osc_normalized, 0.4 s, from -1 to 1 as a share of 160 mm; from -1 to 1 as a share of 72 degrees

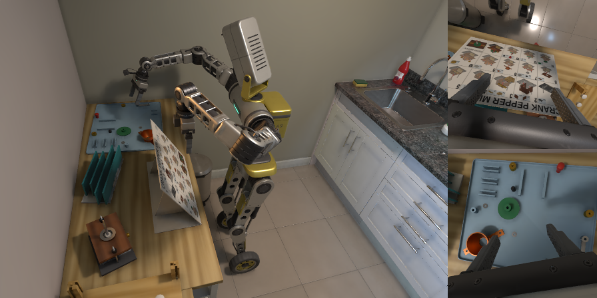R 563 -430 177, 40 12 -91, 30 -95 0, 85. L 365 174 344, 0 0 -100, 0 100 0, 110. Base. Camera 494 1013 1047, -24 -72 -66, -96 25 8

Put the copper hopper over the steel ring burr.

[-0.125, 0.355, -0.196, -0.010, 0.009, 0.230, -0.70, 0.000, 0.000, 0.000, 0.000, 0.000, 0.000, -1.00, 0.000, 0.000, 0.000]
